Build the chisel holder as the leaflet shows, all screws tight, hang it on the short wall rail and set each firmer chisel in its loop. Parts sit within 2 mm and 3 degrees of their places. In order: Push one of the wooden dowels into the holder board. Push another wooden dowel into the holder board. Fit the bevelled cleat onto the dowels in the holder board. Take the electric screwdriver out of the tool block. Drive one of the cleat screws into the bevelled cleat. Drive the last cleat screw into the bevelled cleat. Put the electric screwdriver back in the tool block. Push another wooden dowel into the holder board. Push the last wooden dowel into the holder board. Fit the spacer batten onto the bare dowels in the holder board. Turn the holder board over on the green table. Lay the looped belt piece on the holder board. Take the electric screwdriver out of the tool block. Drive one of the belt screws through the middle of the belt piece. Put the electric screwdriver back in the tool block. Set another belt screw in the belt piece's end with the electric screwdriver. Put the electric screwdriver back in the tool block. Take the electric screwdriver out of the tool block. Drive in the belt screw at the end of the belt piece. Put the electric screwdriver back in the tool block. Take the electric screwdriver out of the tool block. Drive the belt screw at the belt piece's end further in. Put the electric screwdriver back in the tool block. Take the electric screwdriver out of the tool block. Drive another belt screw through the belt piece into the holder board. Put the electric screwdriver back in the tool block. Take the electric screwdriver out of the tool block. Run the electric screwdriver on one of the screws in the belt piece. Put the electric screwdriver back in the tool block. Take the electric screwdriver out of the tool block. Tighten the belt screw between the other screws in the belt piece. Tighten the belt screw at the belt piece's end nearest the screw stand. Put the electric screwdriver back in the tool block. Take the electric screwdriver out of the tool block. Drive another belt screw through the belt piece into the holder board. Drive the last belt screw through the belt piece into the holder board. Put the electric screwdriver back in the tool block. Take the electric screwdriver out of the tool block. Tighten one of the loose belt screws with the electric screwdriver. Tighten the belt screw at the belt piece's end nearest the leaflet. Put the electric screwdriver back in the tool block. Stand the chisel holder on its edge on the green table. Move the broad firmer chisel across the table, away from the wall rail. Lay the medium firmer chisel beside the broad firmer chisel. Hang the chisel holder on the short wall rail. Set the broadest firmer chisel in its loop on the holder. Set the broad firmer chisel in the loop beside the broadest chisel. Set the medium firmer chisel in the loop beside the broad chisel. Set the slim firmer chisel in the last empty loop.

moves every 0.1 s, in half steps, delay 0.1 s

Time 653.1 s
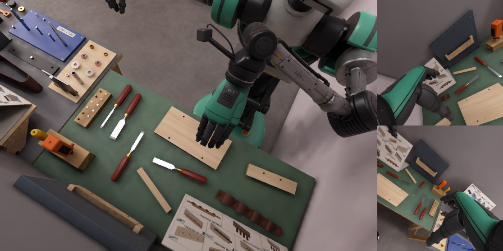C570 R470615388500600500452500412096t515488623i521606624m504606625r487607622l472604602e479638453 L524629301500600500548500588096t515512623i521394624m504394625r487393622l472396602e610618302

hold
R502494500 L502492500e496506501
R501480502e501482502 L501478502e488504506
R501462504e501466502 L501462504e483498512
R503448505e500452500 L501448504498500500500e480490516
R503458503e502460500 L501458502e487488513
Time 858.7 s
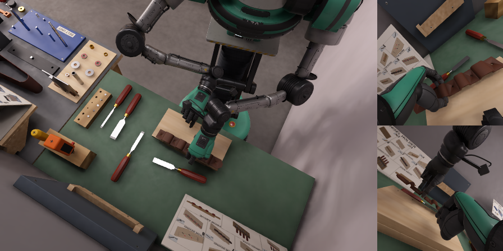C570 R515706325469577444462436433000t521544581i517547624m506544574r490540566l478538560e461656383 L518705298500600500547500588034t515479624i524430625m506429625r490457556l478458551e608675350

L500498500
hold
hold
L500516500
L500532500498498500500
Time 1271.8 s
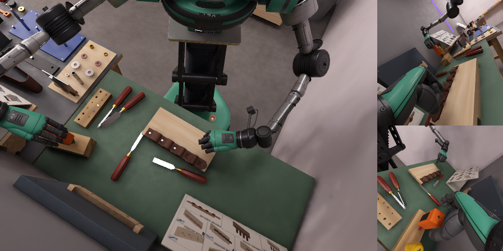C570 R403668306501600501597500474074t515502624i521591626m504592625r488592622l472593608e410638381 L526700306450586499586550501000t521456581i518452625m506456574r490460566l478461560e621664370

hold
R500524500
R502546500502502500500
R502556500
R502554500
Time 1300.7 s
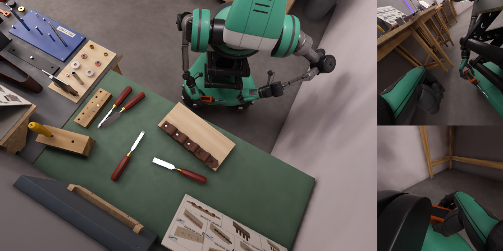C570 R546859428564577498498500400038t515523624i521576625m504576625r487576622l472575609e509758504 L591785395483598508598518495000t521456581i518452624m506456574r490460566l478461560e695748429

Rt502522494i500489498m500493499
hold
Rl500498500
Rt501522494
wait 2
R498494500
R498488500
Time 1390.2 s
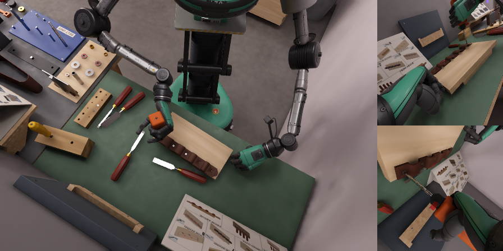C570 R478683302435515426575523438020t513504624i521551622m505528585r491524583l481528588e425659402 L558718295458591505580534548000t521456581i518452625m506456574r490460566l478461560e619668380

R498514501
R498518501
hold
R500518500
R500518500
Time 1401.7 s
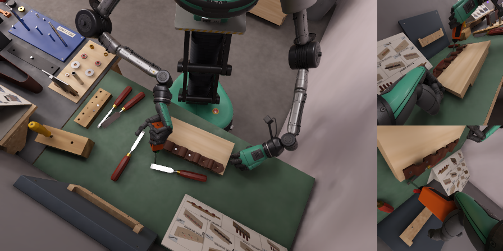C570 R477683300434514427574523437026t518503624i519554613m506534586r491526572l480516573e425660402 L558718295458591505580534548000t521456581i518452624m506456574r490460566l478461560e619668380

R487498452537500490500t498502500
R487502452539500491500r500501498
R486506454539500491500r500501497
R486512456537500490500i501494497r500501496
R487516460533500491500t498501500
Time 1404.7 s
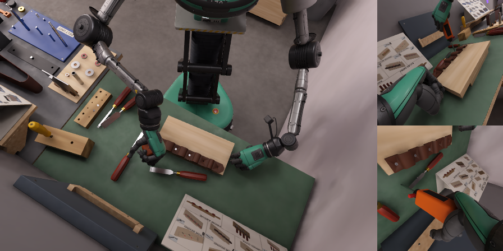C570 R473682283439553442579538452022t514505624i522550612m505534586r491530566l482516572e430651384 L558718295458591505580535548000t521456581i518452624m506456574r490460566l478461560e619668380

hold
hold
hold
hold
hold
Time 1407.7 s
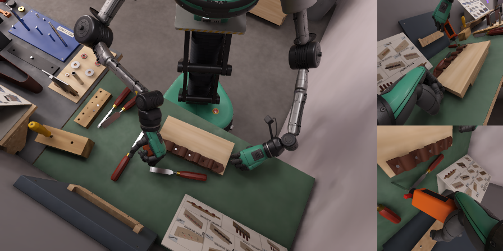C570 R474683283439555443579538452021t513504624i522546609m505534585r491530566l482516572e431651384 L558718295458591505580535548000t521456581i518452624m506456574r490460566l478461560e619668380

hold
hold
Ri500498499
Ri499496497
Ri499494495r500500496
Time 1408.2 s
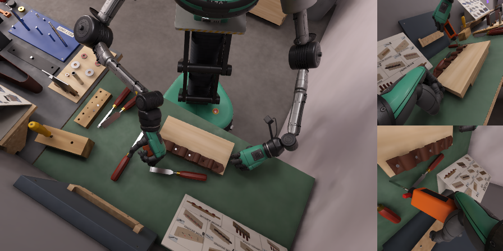C570 R473683283439555443579538452023t513502623i521545609m505534585r491530566l482516572e431652384 L558718295458591505580534548000t521456581i518452624m506456574r490460566l478461560e619668380

Rt501505501i499495496r500501496
Rr500501496
Ri500499499
hold
hold
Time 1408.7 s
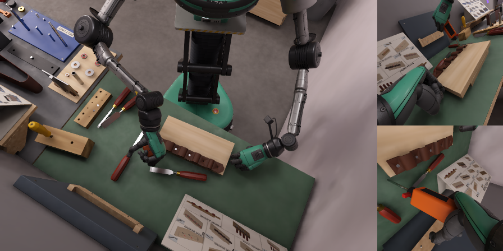C570 R473684283439555443579538452024t514499623i521543606m505535585r491531564l482516572e431652384 L558718295458591505580534548000t521456581i518452624m506456574r490460566l478461560e619668380

hold
hold
hold
hold
hold
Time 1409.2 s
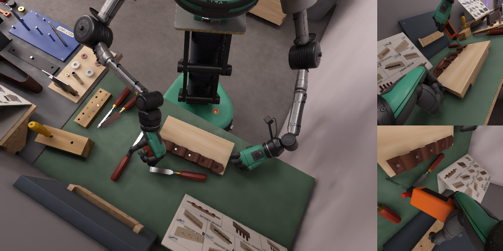C570 R473684283439555443579538452024t514500623i521543606m505535585r491531564l482516572e431652384 L558718295458591505580534548000t521456581i518452624m506456574r490460566l478461560e619668380

hold
hold
hold
hold
hold
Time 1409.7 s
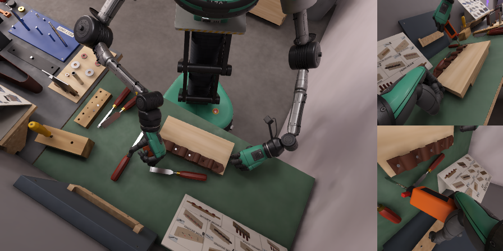C570 R473684283439555443579538452023t515501623i521543606m505535585r491531563l482516572e431652384 L558718295458591505580534548000t521456581i518452624m506456574r490460566l478461560e619668380

hold
hold
hold
Ri500503505m500502508r500499507l504506503
Ri500504506m500507512r500501511l504508512
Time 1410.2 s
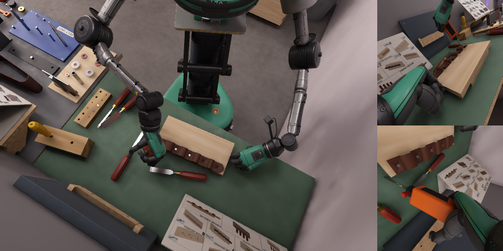C570 R473684283439555443579538452023t514501623i521543606m505535586r491531563l482516572e431652384 L558718295458591505580534548000t521456581i518452624m506456574r490460566l478461560e619668380

Ri500505506m500507512r499502511l501507512
Ri500500503m500509511r498503511l498507512
Ri500495501m500503507r498504511l498508511
Ri499492499m499501505r499505511l499510511
Ri499492499m500499504r500506511l500511510
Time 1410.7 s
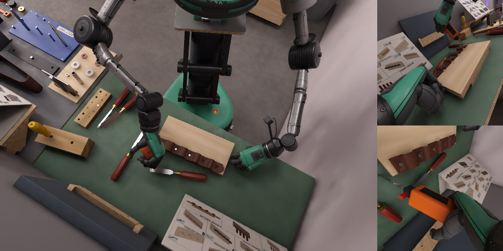C570 R472686283438553442578539452024t514506624i521546614m505544603r489535583l481528591e430652385 L557718295458591505580534548000t521456581i518452624m506456574r490460566l478461560e619668380

Ri500495500m500500504r500507511l500512509
Ri500502504m500501505r500508510l500512508
hold
hold
hold
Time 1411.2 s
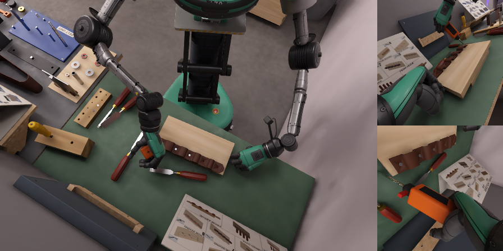C570 R472686283438553442578539452024t515506624i520545618m505545610r489545597l479545604e430652385 L557718295458591505580534548000t521456581i518452624m506456574r490460566l478461560e619668380

hold
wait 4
Ri500503502m500501504r500494501l496512505
Ri500504504m500502505r500506507l497513505
Ri500504503m499502505r500511509l499515504
Ri499502502m499503505r499512509l500516502
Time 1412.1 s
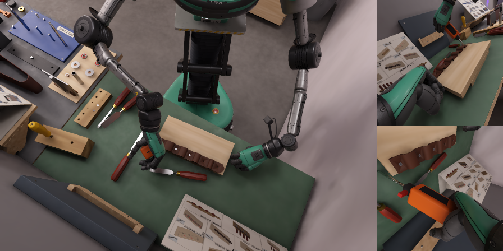C570 R472686283438553442578539452027t515506624i519549621m505546615r489547603l476557609e430652385 L557718295458591505580534548000t521456581i518452624m506456574r490460566l478461560e619668380

Ri499498499m499503505r499507506l499516501
Ri500495497m500503505r499504505l498515500
Ri501493496m500504505r500504504l499511500
Ri501493495m500504504r500504504l499507500
Ri501495496m500503503r500504504l500505500
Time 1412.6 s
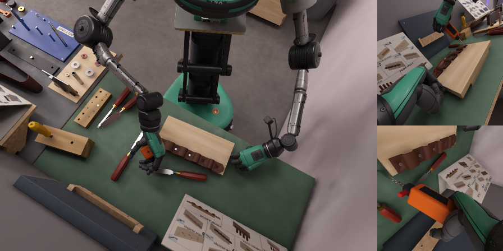C570 R472686283438553442578539452028t515506624i519545619m504552623r488559613l474579610e430652385 L557718295458591505580534548000t521456581i518452624m506456574r490460566l478461560e619668380

hold
hold
R499494506491500502500
R497490512483500504500
R496490516479502503500
R494492515481502502500
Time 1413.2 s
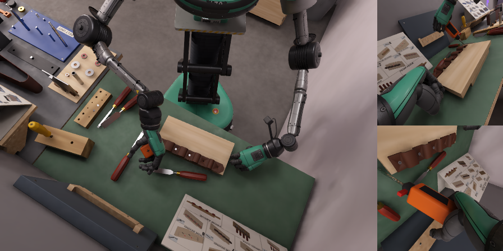C570 R472684284437548439578537449028t514506624i520542616m504554625r488562616l474583610e429653387 L558718295458591505580534548000t521456581i518452624m506456574r490460566l478461560e619668380

R494494515481500502500
R494494515481500504500e485502521
R497496514481500504500
R497496514481500502500
R496498516481500502500
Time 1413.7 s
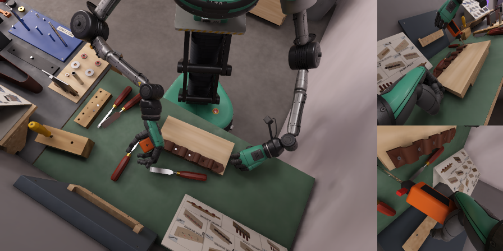C570 R471681287436536432577529443027t514506624i520542616m504554625r488562616l474583610e426654393 L558718295458591505580534548000t521456581i518452624m506456574r490460566l478461560e619668380

R494498517481502504500
R494498517481502504500i499506504r500503504l499505499
R494498517481500504500i499507505
R496500518481500504500i498508505r499504503
R496498518479500503500i497506504r499503502l499503500
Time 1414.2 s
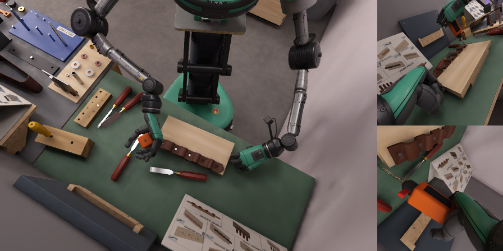C570 R470680291435523428576520438030t514506624i520547620m504554625r488565620l473587609e424656399 L558718295458591505580534548000t521456581i518452624m506456574r490460566l478461560e619668380

R494498515479500503500i498502501
R496498518481500504500i500496498r500501501l500501500
R496500518481502502500i502491496
R498500518481502502500i503490494
Ri502490494
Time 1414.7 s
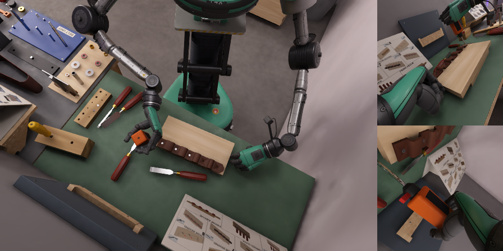C570 R469679295434508425575510435031t514506624i518549621m504554625r487568622l472590609e423659405 L557718295458591505580534548000t521456581i518452624m506456574r490460566l478461560e619668380

R501502504i501491494
hold
Ri499496498
Ri499499500
R500502502i499501501
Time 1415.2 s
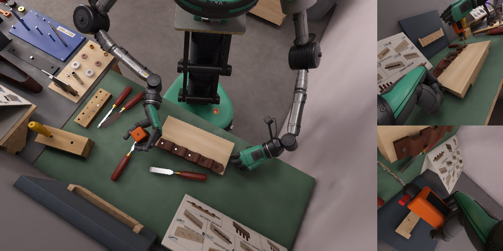C570 R469679296434504425575508434030t514504624i521544618m504554625r487568622l472590609e423660406 L558718295458591505580534548000t521456581i518452624m506456574r490460566l478461560e619668380

hold
Ri499502501
hold
R501508502498500501500i499501501
R501514502497500503500i499500500
R501518504497500503500i500498499
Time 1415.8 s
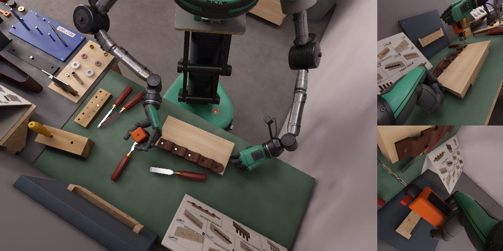C570 R469679296434504425575508434031t514506624i519548620m504554625r487568622l472590609e423660407 L557718295458591505580534548000t521456581i518452624m506456574r490460566l478461560e619668380

R501516504498500501500i501496497
R503518507498500501500i502495497
R504518507498498501500i501495497
R504518507495498503500
R504516507i500499500
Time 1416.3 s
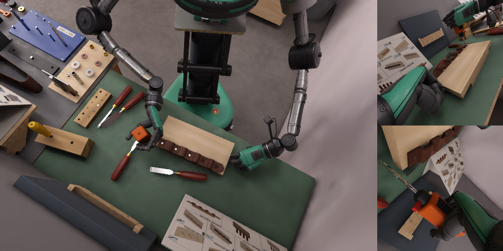C570 R469684298434501425575508434029t514506624i520545618m504554625r487568622l472590609e424662408 L558718295458591505580534548000t521456581i518452624m506456574r490460566l478461560e619668380

R504516507495498503500i500502502
R504518507495498503500i499504503
R504518509495498505500i499505503
R506516510493498504500i500500499
R506512510493498504500i500497497
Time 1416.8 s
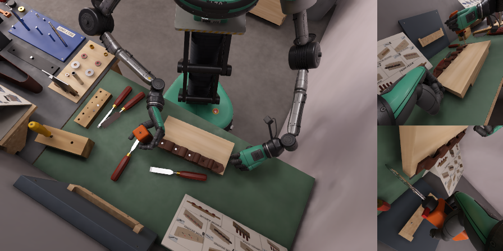C570 R470688299435495424576507435031t514506624i519549621m504554625r487568622l472590609e426664409 L558718295458591505580534548000t521456581i518452624m506456574r490460566l478461560e619668380

R508508510493498504500i500495496
R507502512492498506500i500494496
R507500512490498506500
R507498512490498506500i501496499
R507498512492496506500i501498501
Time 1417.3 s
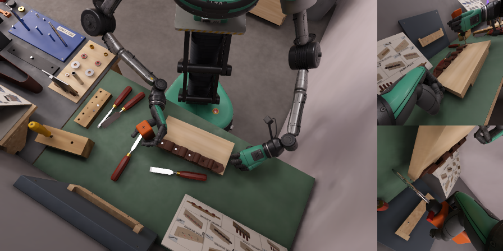C570 R472690302437487423577506436029t514506624i519545617m504554625r487568622l472590609e427665411 L558718295458591505580534548000t521456581i518452624m506456574r490460566l478461560e619668380

R504500507495498505500i501498501
R501500502i501501502
hold
hold
Ri499502499
